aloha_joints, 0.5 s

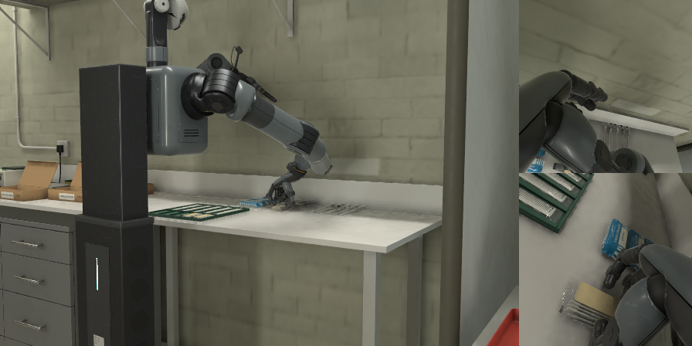R joints 55 33 -60 53 -76 61 108, 604 -39 15, -3 -1 -100, 8 100 -1, 22, tips 17 20 107, 26 73 109, 6 44 75, -13 40 66. L joints 57 48 -19 100 -109 77 -87, 592 22 418, 7 -86 -51, -90 -28 35, 96, tips 17 13 122, 29 -106 123, 6 -107 125, -18 -107 121. Torso joints 752. Base. Camera -1078 -1301 308, 77 63 -8, 63 -78 0
[0.992, 0.843, -0.334, 1.739, -1.910, 1.338, -1.517, 1.00, 0.017, 0.013, 0.122, 0.029, -0.106, 0.123, 0.006, -0.107, 0.125, -0.018, -0.107, 0.121, 0.955, 0.573, -1.041, 0.920, -1.330, 1.056, 1.890, 0.23, 0.017, 0.020, 0.107, 0.026, 0.073, 0.109, 0.006, 0.044, 0.075, -0.013, 0.040, 0.066, 0.752, 0.000, 0.000, 0.000]

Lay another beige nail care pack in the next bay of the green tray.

[0.992, 0.843, -0.333, 1.739, -1.910, 1.338, -1.517, 1.00, 0.017, 0.013, 0.122, 0.029, -0.106, 0.124, 0.006, -0.107, 0.125, -0.018, -0.107, 0.121, 0.955, 0.565, -1.044, 0.907, -1.329, 1.058, 1.882, 0.17, 0.017, 0.025, 0.107, 0.025, 0.068, 0.108, 0.006, 0.043, 0.075, -0.013, 0.040, 0.066, 0.752, 0.000, 0.000, 0.000]
